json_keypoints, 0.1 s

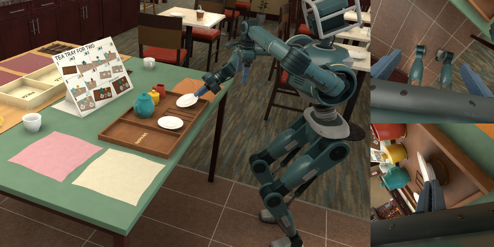R 574 -102 60, 74 25 -63, -60 -20 -78, 3. L 408 84 259, 0 0 -100, 0 -100 0, 110. Base. Camera 775 1517 810, -8 -87 -49, -100 5 8
{"right": {"points": [485.3, -131.1, 135.6, 580.9, -99.3, 69.4, 567.1, -103.8, 51.3]}, "left": {"points": [408.0, 83.8, 379.1, 408.0, 18.7, 259.2, 408.0, 148.7, 259.0]}, "base": [0.0, 0.0, 0.000]}

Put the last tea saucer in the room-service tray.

{"right": {"points": [485.2, -131.2, 132.7, 580.0, -99.6, 65.6, 567.9, -103.6, 49.7]}, "left": {"points": [407.9, 83.8, 379.1, 407.9, 18.7, 259.2, 407.9, 148.7, 259.1]}, "base": [0.1, 0.0, 0.000]}
